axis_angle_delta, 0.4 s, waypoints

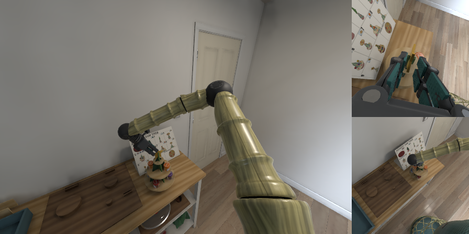R 737 -200 326, 9 -57 -82, -99 -14 0, 24. Camera 132 -45 829, 81 -43 -40, -47 -88 0

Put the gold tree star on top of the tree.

position: -0.4 2.7 6.6; rotation: -0.63 0.51 -0.59 0.1; gripper: 6.2
